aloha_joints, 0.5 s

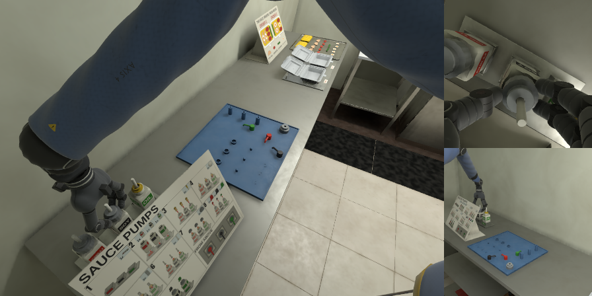R joints 116 -7 -146 75 -36 39 -118, 902 93 137, 0 -1 -100, 44 -90 1, 39, tips 0 -30 176, 15 31 178, -15 30 178. Torso joints 721. Base. Camera 479 161 729, 35 -58 -74, -85 -52 1
[2.029, -0.130, -2.555, 1.301, -0.626, 0.674, -2.058, 0.25, 0.000, -0.030, 0.176, 0.015, 0.031, 0.178, -0.015, 0.030, 0.178, 0.721, 0.000, 0.000, 0.000]

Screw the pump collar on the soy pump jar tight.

[1.930, -0.044, -2.324, 1.243, -0.939, 0.560, -1.594, 0.16, 0.000, -0.018, 0.173, 0.015, 0.022, 0.176, -0.015, 0.020, 0.176, 0.721, 0.000, 0.000, 0.000]
